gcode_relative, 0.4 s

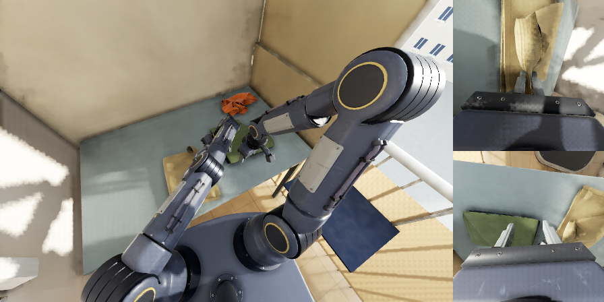R 385 -232 932, 17 6 -98, -35 94 0, 60. L 515 -34 836, -13 79 -60, -10 60 80, 11. Base. Camera 41 -24 1543, 54 -17 -83, -31 -95 0

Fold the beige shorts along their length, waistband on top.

T2 G91 G1 X0.8 Y-10.9 Z-1.5 A-4.0 B-0.7 C0.1 S6.6
